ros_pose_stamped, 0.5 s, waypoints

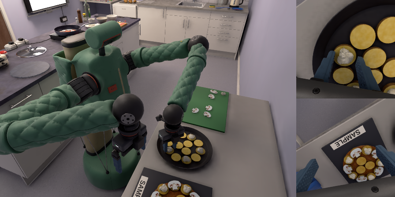R 643 -492 223, 0 0 -100, 8 100 0, 110. L 669 -231 32, 0 0 -100, 51 86 0, 40. Camera 920 -825 775, -44 69 -58, 84 54 1
right_pose: {position: {x: 0.6429, y: -0.4920, z: 0.2231}, orientation: {x: -0.042, y: -0.999, z: 0.000, w: 0.002}}
right_gripper: {position: 0.1100}
left_pose: {position: {x: 0.6695, y: -0.2312, z: 0.0319}, orientation: {x: -0.267, y: -0.964, z: -0.002, w: 0.000}}
left_gripper: {position: 0.0404}

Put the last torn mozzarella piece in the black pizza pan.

right_pose: {position: {x: 0.6428, y: -0.4915, z: 0.2235}, orientation: {x: -0.042, y: -0.999, z: 0.000, w: 0.002}}
left_pose: {position: {x: 0.6781, y: -0.1691, z: 0.0653}, orientation: {x: -0.285, y: -0.958, z: -0.001, w: -0.002}}
